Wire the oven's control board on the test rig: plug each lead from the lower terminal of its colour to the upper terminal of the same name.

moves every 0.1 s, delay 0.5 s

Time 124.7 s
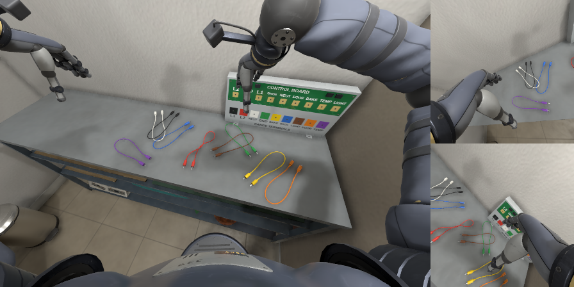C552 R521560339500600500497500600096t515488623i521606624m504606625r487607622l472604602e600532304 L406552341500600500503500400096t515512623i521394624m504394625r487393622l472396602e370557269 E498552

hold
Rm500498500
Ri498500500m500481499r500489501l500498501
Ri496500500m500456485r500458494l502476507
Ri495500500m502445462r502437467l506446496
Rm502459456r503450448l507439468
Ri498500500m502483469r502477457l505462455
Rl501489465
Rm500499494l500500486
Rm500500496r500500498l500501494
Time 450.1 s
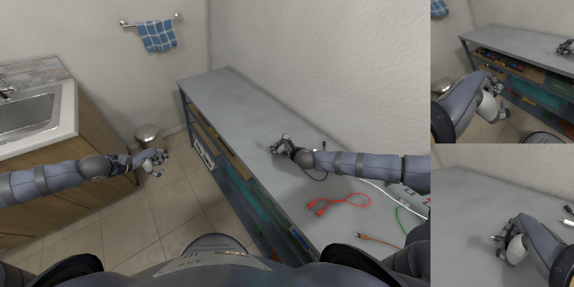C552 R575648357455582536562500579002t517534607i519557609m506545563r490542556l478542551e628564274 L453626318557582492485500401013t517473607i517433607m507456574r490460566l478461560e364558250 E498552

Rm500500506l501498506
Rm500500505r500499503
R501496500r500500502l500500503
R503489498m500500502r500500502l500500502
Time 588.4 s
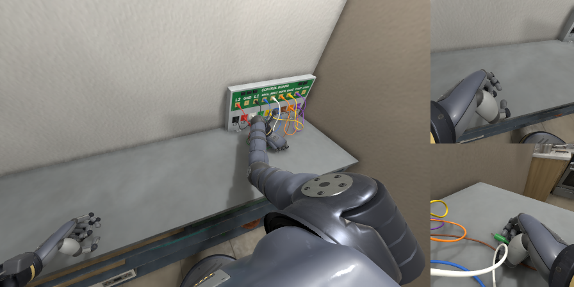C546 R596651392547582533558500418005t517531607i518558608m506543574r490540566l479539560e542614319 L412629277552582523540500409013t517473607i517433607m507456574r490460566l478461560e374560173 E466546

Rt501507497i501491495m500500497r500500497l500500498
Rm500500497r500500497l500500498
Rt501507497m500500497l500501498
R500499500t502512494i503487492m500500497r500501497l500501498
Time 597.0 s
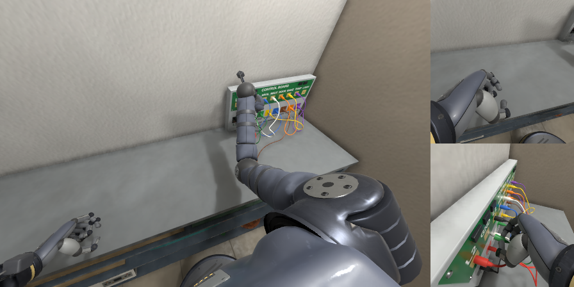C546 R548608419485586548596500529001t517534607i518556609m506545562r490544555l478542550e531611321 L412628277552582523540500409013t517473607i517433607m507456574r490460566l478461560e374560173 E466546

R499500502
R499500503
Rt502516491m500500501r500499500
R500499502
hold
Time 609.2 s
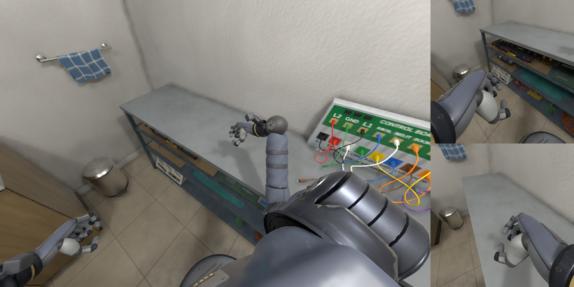C546 R520618368443582490482500598013t517527606i518567608m506544574r490540566l479539559e554631289 L412628277552582524541500409013t517473607i517433607m507456574r490460566l478461560e373560173 E466546

R502500500 B500500463
L502499500 B500500453
B500500443
R501500500 L501500501 B500500435
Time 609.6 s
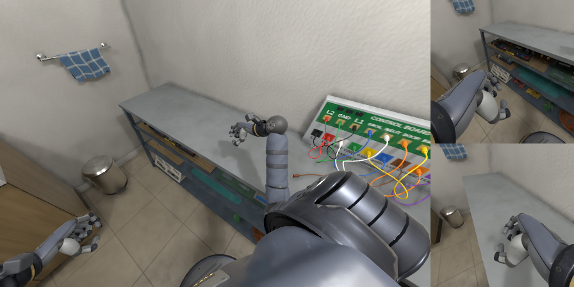C546 R520618368443582490482500598013t517527606i518567608m506544574r490540566l479539559e554631289 L412628277552582523541500409013t517473607i517433607m507456574r490460566l478461560e373560173 E466546

B500500429
R501500500 B500500425
B500500422
B500500422
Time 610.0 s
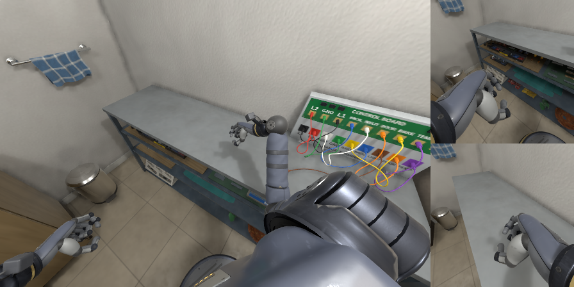C546 R520618367443582490482500598013t517527606i518567608m506544574r490540566l479539559e555631289 L412628277552582523540500409013t517473607i517433607m507456574r490460566l478461560e374560173 E466546

B500500423
B500500427
B500500432
B500500439
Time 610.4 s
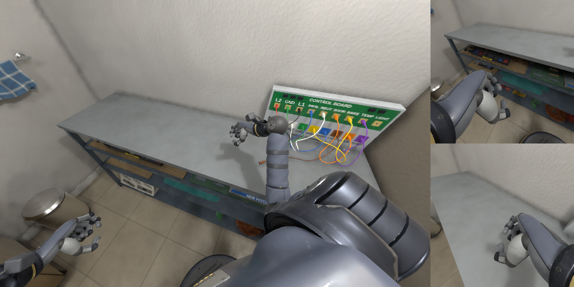C546 R520618367443582490482500598013t517527606i518567608m506544574r490540566l479539559e555631289 L413629277553582523540500409013t517473607i517433607m507456574r490460566l478461560e374560173 E466546

B500500448
B500500458
R499500500 B500500470
R498499500 L499500499 B500500481
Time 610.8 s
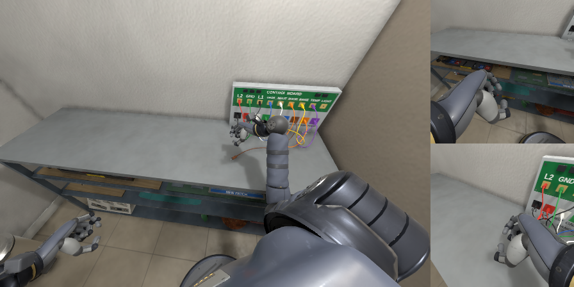C546 R520618367443582490482500598013t517527606i518567608m506544574r490540566l479539559e555631288 L412629277553582523540500409013t517473607i517433607m507456574r490460566l478461560e374560173 E466546

hold
L499500499
R499500500
hold
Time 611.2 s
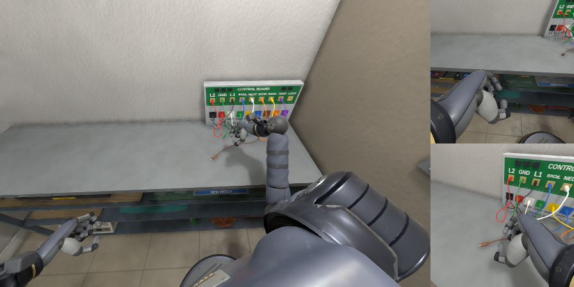C546 R520618367443582490482500598013t517527606i518567608m506544574r490540566l479539559e555631288 L412628277552582523540500409013t517473607i517433607m507456574r490460566l478461560e373560173 E466546

hold
hold
R495503504500497500500
R490507509500493500500
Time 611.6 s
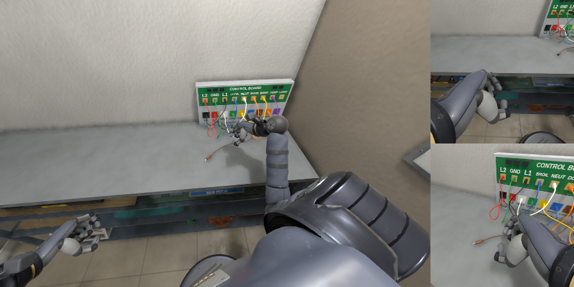C546 R520618367443582490482500598013t517527606i518567608m506544574r490540566l479539559e555631289 L412629277552582523540500409013t517473607i517433607m507456574r490460566l478461560e374560173 E466546

R486511512500489500500
R485513512500485500500
R484514512500483500500
R483516512501482500500
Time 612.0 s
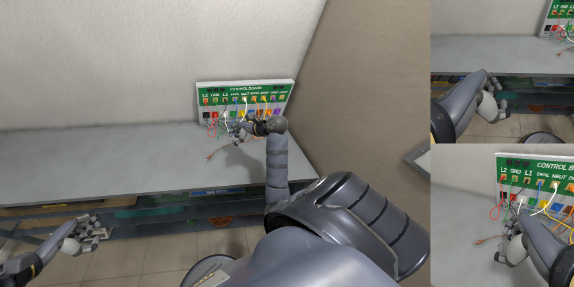C546 R520618368443582490482500598013t517527606i518567608m506544574r490540566l479539559e555631289 L412629277552582523540500409013t517473607i517433607m507456574r490460566l478461560e374560173 E466546

R483518511501482500500
R482519509500482500500
R483518506500483500500
R484518503500485500500
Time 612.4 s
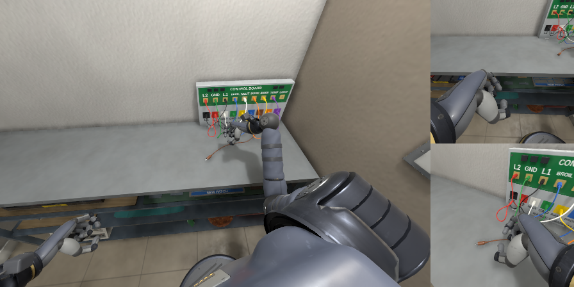C546 R514623372447582479464501593013t517527606i518567608m506544574r490540566l479539559e555629294 L412629277552582523540500409013t517473607i517433607m507456574r490460566l478461560e374560173 E466546

R487517501501487500500
R489515499501490500500
R491513497500494500500
R493511496
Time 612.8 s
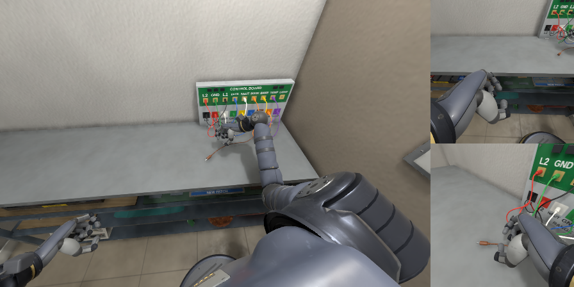C546 R506631376454582465440501580013t517527606i518567608m506544574r490540566l479539559e555625302 L412629277552582523540500409013t517473607i517433607m507456574r490460566l478461560e374560173 E466546

R496506497
hold
hold
hold
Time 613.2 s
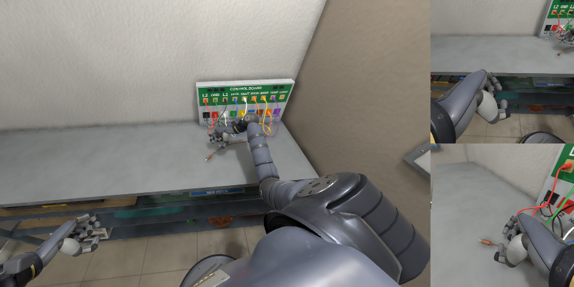C546 R501638376461582458427500568013t517527606i518567608m506544574r490540566l479539559e553622307 L412629277552582523540500409013t517473607i517433607m507456574r490460566l478461560e374560173 E466546

hold
R496507494500501500500
R492514488
R489517485500501500500
R489515486
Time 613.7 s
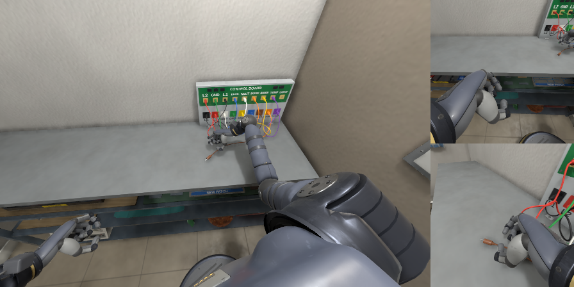C546 R500640375461582458426500568013t517527606i518567608m506544574r490540566l479539559e552623307 L412629277552582523540500409013t517473607i517433607m507456574r490460566l478461560e374560173 E466546

R491515488
R493513492e494505489
R495511495
R497509498
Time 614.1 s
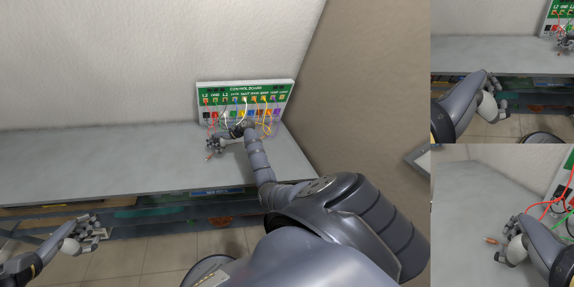C546 R497644372461582458427500568013t517527606i518567608m506544574r490540566l479539559e551625304 L412629277552582523540500409013t517473607i517433607m507456574r490460566l478461560e374560173 E466546

R499505499
hold
hold
Rt500504500i500496500
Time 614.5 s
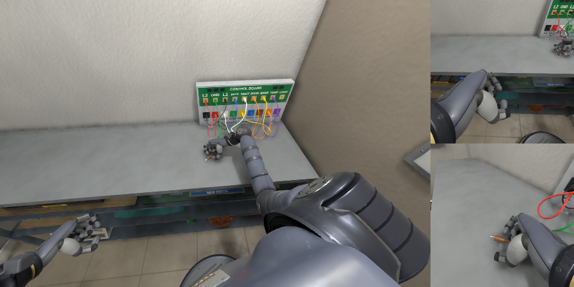C546 R494650367461582458427500569013t517527606i518567608m506544574r490540566l479539559e549628298 L412629277552582523540500409013t517473607i517433607m507456574r490460566l478461560e374560173 E466546

Ri500495500
Rt500504500i500495500
Ri501495500
Ri501495500
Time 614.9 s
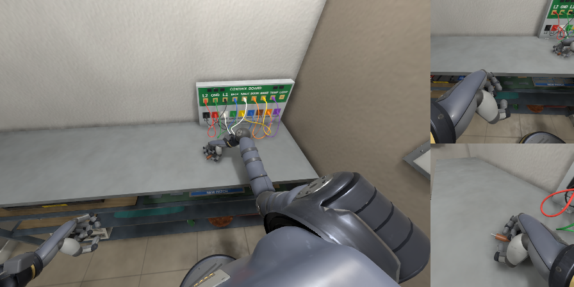C546 R493651367461582458427500569013t517527606i518567608m506544574r490540566l479539559e549628297 L412629277552582523540500409013t517473607i517433607m507456574r490460566l478461560e374560173 E466546

Rt501502500i501495500
Rt500503500i500495500
Rt501500500i500498499
Rt501504498i501495497m500500499r500500499l500500499
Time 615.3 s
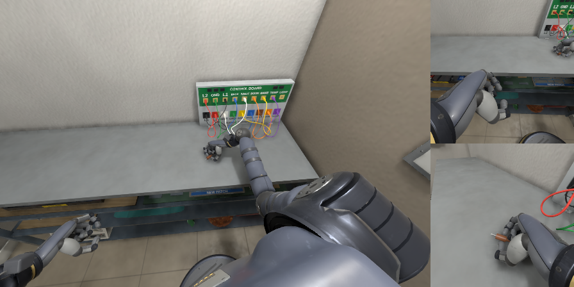C546 R493651367461582458427500569007t517531606i518562608m506544574r490540566l479539559e549628297 L412629277552582523540500409013t517473607i517433607m507456574r490460566l478461560e374560173 E466546

Rt501507497i502492496m500500497r500500497l500500497
hold
Ri501494497m500500497r500500497
Rm500500497r500500497l501501498
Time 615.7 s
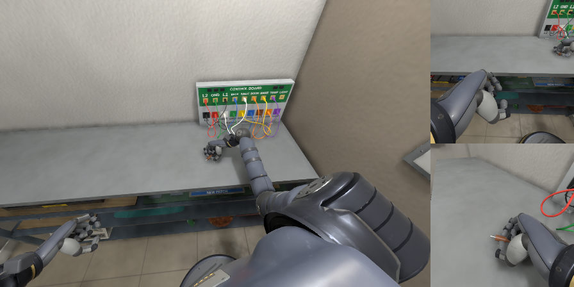C546 R493651367461582458427500569003t517533607i518558609m506544574r490540566l479539559e549628297 L412629277552582523540500409013t517473607i517433607m507456574r490460566l478461560e374560173 E466546

Rm500500497l501501498
Rm500500497r500500497l501501498
Rt501508496i501492496m500500497r500500497l500500498
R500498500t501515492i502486492m500500497r500501498l500500498
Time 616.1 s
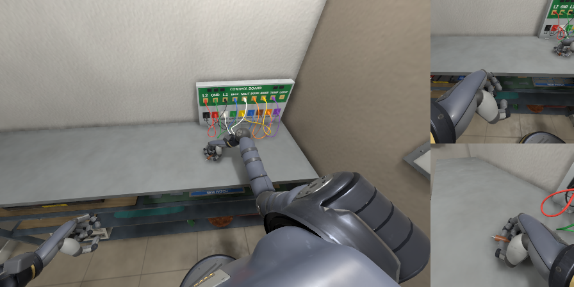C546 R493652367461582458427500569002t518533606i519557608m506544571r490540563l479540557e549628297 L412629277552582523540500409013t517473607i517433607m507456574r490460566l478461560e374560173 E466546

R500496500t503522487i504480486m500500497r500501498
R502492501t503520488i504481487l500501498
R504489503t502516491i503485490m500501498r499501498
R507486506t502514492i503486491m500501498
R510484509
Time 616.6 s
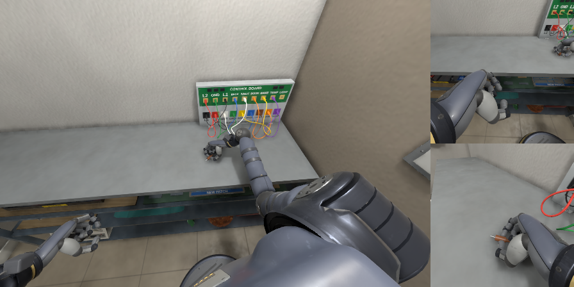C546 R493652367461582458427500569002t518534606i519557608m506544567r490540560l479541554e549628297 L412629277552582523540500409013t517473607i517433607m507456574r490460566l478461560e374560173 E466546

R511485509r500501499l500500499
R509488507
R505492504
hold
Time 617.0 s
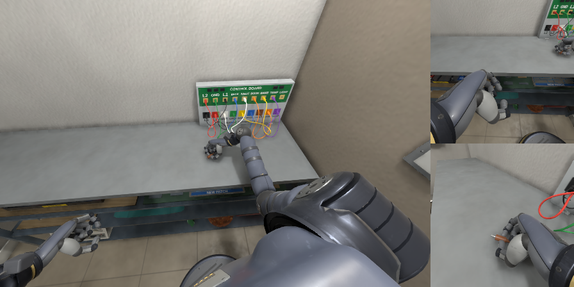C546 R494649367461582458427500569001t518534606i518556608m506544564r490541558l479541552e549628298 L412629277552582523540500409013t517473607i517433607m507456574r490460566l478461560e374560173 E466546

R500499500
hold
hold
hold
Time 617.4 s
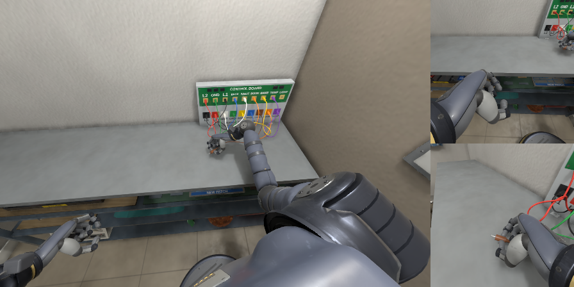C546 R498643371461582458427500569001t518534606i519557608m506545563r490542556l478542551e551626302 L412629277552582523540500409013t517473607i517433607m507456574r490460566l478461560e374560173 E466546

R505495502
R509488503
R515481503501502500500
R519477502501504500500
R523473500500509500500
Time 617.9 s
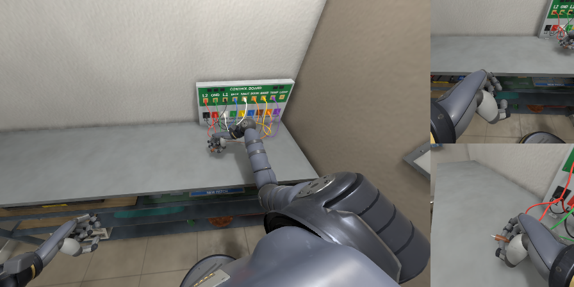C546 R498642371461582458427500569001t518534606i519557608m506545563r490543556l478542551e551625303 L412629277552582523540500409013t517473607i517433607m507456574r490460566l478461560e374560173 E466546

R525471499500514500500
R525473498500517500500e506505490
R524476498500518500500t502517490i504483489
R523477499500518500500t502516491i503485490
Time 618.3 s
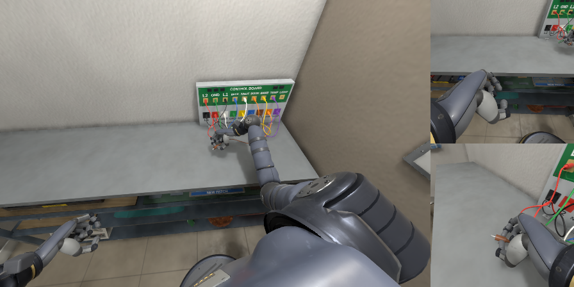C546 R503636372460582460429500570001t518534606i519557608m506545563r490543556l478542551e553624304 L412629277552582523540500409013t517473607i517433607m507456574r490460566l478461560e374560172 E466546

R524478499500518499500r500501499
R525478499500518499500t502514492i503486491
R525479499500519499500
R525479500500519500500
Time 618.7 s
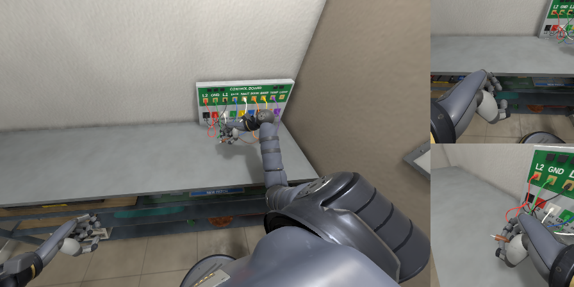C546 R512625373453582468442499582001t518534606i519557608m506545563r490543556l478542551e557625301 L412629277552582523540500409013t517473607i517433607m507456574r490460566l478461560e374560173 E466546

R525480501500518500500t502516491i503485490
R526481502499518499500t502514492i503486491
R526482503499518499500
R526482505500518499500
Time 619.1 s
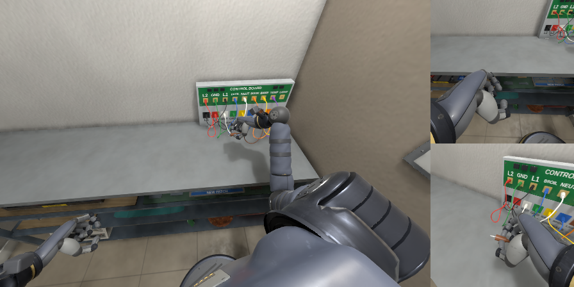C546 R523614373446583484470499595002t518534606i519557608m506545563r490543556l478542550e560626298 L412628277552582523540500409013t517473607i517433607m507456574r490460566l478461560e374560173 E466546

R526483506500518499500
R527484507500519499500e501495508
R526485508500519499500e501495509
R526487509500518500500t502516491i503485490
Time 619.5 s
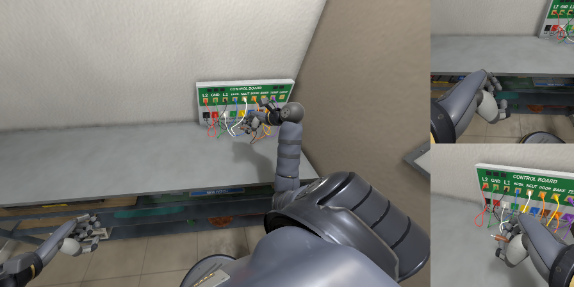C546 R534606374445583499498500600001t518534606i518556608m506545563r490543555l478542550e562626297 L412629277552582523540500409013t517473607i517433607m507456574r490460566l478461560e374560173 E466546

R527488510500518500500
R527489512499519499500t502514492i503486491
R526491514499519499500
R525493515500519499500
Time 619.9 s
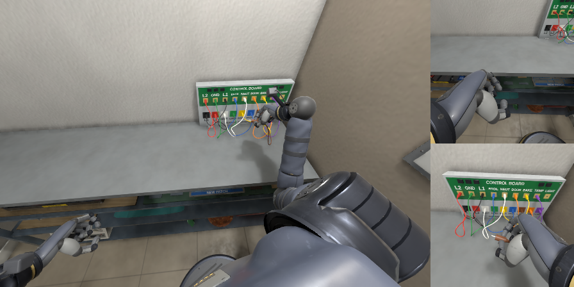C546 R545600376447584512522500598001t518534606i518556608m506545563r490543555l478542550e564624300 L412629277552582523540500409013t517473607i517433607m507456574r490460566l478461560e374560173 E466546

R525493516500519499500
R524495517499518499500
R524497518499518499500
R524498519500519499500
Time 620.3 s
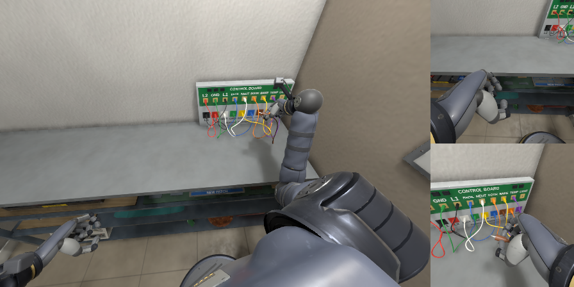C546 R558594382453584527551500586001t518534606i519557608m506545563r490543555l478542550e566622304 L412629277552582523540500409013t517473607i517433607m507456574r490460566l478461560e374560173 E466546

R522499520500519500500
R521500521500519500500
R520502522500519499500
R520504522499519499500t502516491i503485490
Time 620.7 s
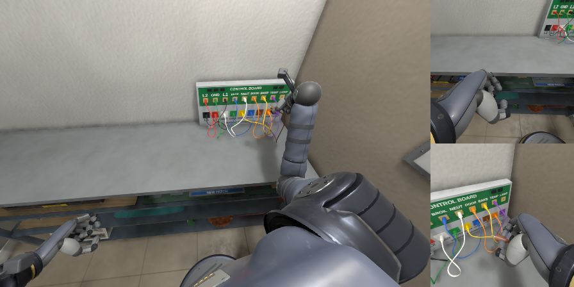C546 R569591390463585538572501569001t518534606i518556608m506545563r490543555l478542550e567618309 L412629277552582523540500409013t517473607i517433607m507456574r490460566l478461560e374560173 E466546

R519505523499519499500t502519489i504482488e500488514
R518506525500519500500t502516491i503485490
R518508526500518500500t502519489i503482488
R519511529500515500500t502516491i503485490
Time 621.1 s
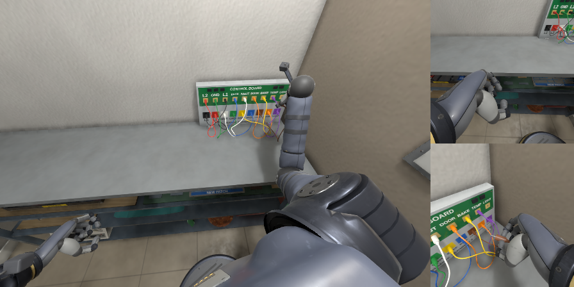C546 R579591399475585546589501546001t518534606i518556608m506545563r490543555l478542550e567614314 L412629277552582523540500409013t517473607i517433607m507456574r490460566l478461560e374560173 E466546

R519514532500512500500t502519489i503482488
R518517533500507500500t503522486i504480485
R517519532t503524484i505477483
R514519529t504526481i506475480
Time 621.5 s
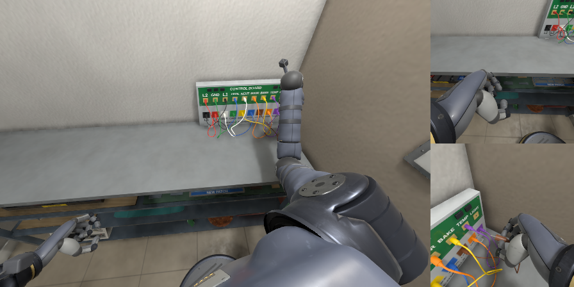C546 R587593408488586550597501523001t518534606i519557608m506545563r490543555l478542550e566609320 L412628277552582523540500409013t517473607i517433607m507456574r490460566l478461560e374560173 E466546

R511517525t505529478i507474477
R508513519
R505509514t504528479
R503504507i507473477
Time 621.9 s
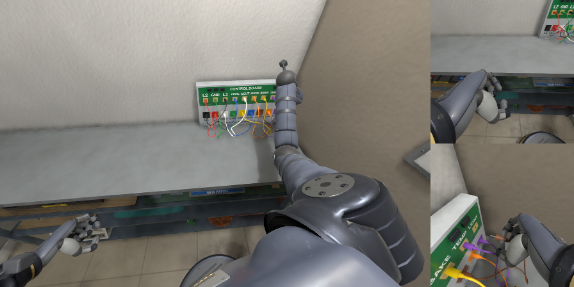C546 R595599421497586551600501505001t518534606i519557608m506545563r490543555l478542550e565601327 L412628277552582523540500409013t517473607i517433607m507456574r490460566l478461560e374560172 E466546

R501501502t503524483i506476481
Rt502521487i505479485m500501498r499501498l500501499
Rt502517490i504482488
Rt501513493i503485491
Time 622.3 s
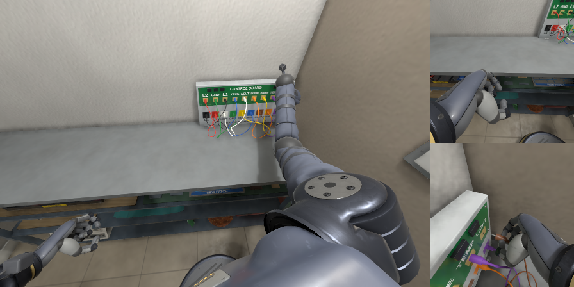C546 R601607433497586551600501505001t518535606i518557608m506545563r490543555l478542550e564595332 L412628277552582523540500409013t517473607i517433607m507456574r490460566l478461560e374560172 E466546

Rm500500501r500500501
hold
hold
Rl501499501
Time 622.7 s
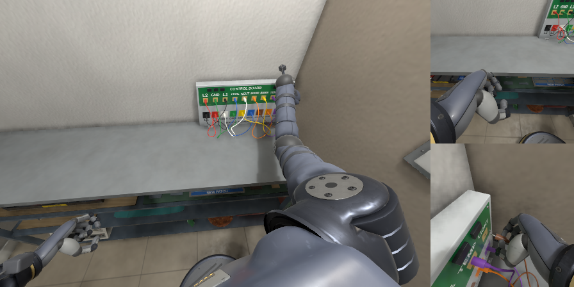C546 R601608434497586551600501505001t518535606i518557608m506546561r490544555l478542550e564593333 L412628277552582523540500409013t517473607i517433607m507456574r490460566l478461560e374560173 E466546

R499501502
R497503507
R497503509
R498501508
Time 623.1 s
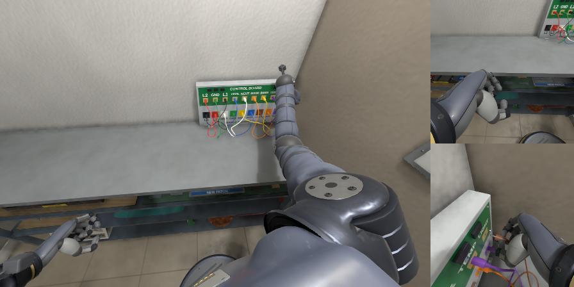C546 R601608434497586551600501505002t518534607i519556608m506546562r490544555l478543549e564593332 L412628277552582523540500409013t517473607i517433607m507456574r490460566l478461560e374560172 E466546

R500499505
R500499504t502516491i503484490m500499501r500499500
R499500505t503519488i503482487
Rt504522486i504480485
Rt505524484i505477482
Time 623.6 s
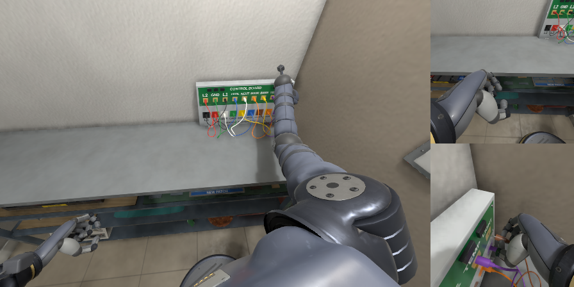C546 R600608436497586551600501505002t518534607i519556608m506546562r490544556l478542550e563592334 L412628277552582523540500409013t517473607i517433607m507456574r490460566l478461560e374560173 E466546

R499501504t506526482i506475480
R499501504t507528479i507474477
hold
Rt507528479
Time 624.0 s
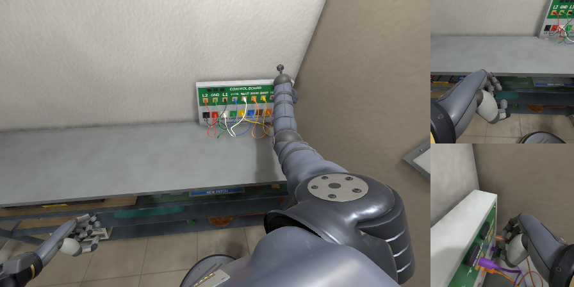C546 R600608438497586551600501505001t516534606i519556608m506545562r490543556l478542550e563590336 L412628277552582523540500409013t517473607i517433607m507456574r490460566l478461560e374560173 E466546

hold
hold
R500501502
R500501499
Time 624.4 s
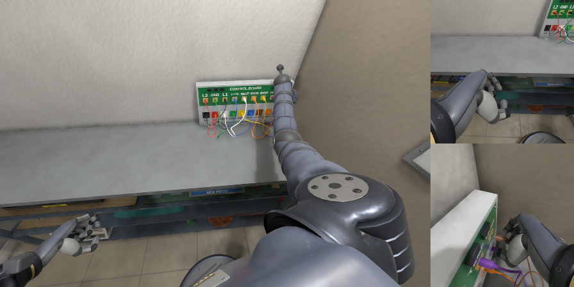C546 R600608438497586551600501505001t515535606i518557608m506545563r490543556l478542550e563589336 L412628277552582523540500409013t517473607i517433607m507456574r490460566l478461560e374560173 E466546

R500501497
R500501495t505526481i507474479
Rt504523485i506477483m500501499r500501499l500501500
R501499497t503519488i505481486m500501498r500501498l500501499
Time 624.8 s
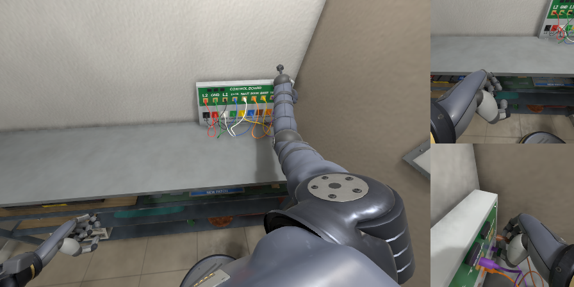C546 R600608438497586551600501505001t515535606i518557608m506545563r490543556l478542550e563590336 L412628277552582523540500409013t517473607i517433607m507456574r490460566l478461560e374560173 E466546

Rt502515492i504484490
Rt501513493i503486491r500500499
R499500501m500500501l500500501
hold
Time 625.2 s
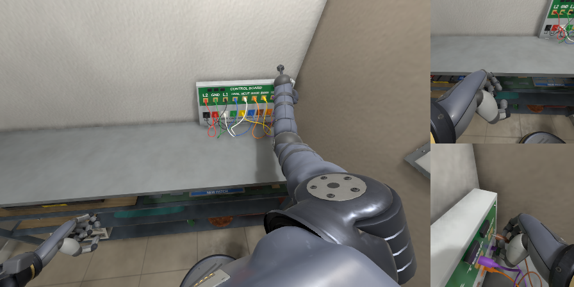C546 R600609437497586551600501505000t518535606i518557608m506545563r490543556l478542550e563591334 L412628277552582523540500409013t517473607i517433607m507456574r490460566l478461560e374560172 E466546

Rt502514492r500500501
hold
hold
R501501501
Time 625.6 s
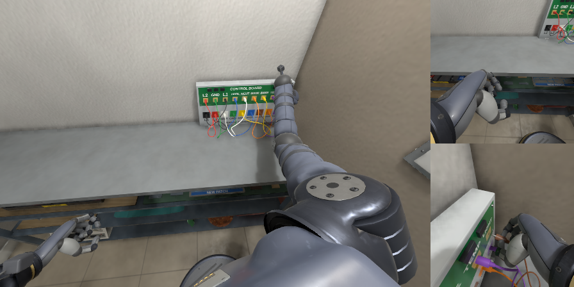C546 R601609436497586551600501505002t518534606i518556608m506546561r490544554l478542549e564592334 L412628277552582523540500409013t517473607i517433607m507456574r490460566l478461560e374560172 E466546

R501501503
R501500504
R500500503
R499500503t502516492i503485490m500499501
